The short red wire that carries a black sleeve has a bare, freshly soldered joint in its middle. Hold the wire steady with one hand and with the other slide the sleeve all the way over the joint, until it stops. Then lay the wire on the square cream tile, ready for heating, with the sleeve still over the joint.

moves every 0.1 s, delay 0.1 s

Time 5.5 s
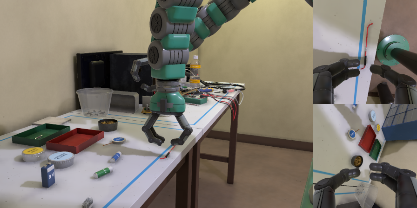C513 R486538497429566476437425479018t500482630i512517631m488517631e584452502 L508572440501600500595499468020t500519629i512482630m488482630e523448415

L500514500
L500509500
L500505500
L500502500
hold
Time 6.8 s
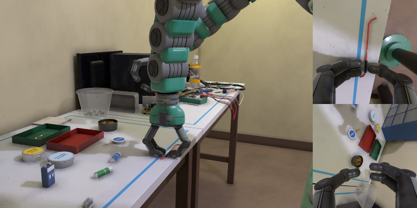C513 R486538497429566476437425479018t500482630i512517631m488517631e584452502 L508578440500600500595500468009t500513629i512488630m488488630e522451416

Li500505500m500505500
Lt500497500i500505500m500504500
Lt500497501i500504501m500504501
Lt500497501i500504501m500504501
Lt500499499i500501499m500501499
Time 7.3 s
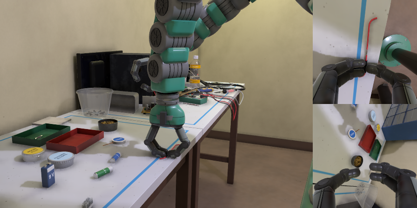C513 R486538497429566476437425479018t500482630i512517631m488517631e584452502 L508578440500600500595500468000t500510630i512493631m488493631e522451416

Lt500499498i500501498
Lm500501498
Lt500496498i500503499m500503499
Lt500497499
hold
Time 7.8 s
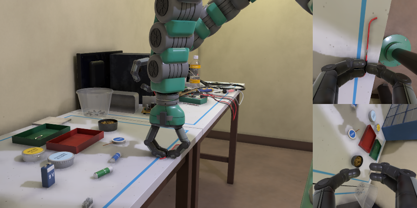C513 R486538497429566476437425479018t500482630i512517631m488517631e584452502 L508578440500600500595500468000t500510629i512493630m488493630e522451416

hold
L500498500
L500494501
L499487501
L498480501500499499500t500496498m500503499
L492475504500495496500
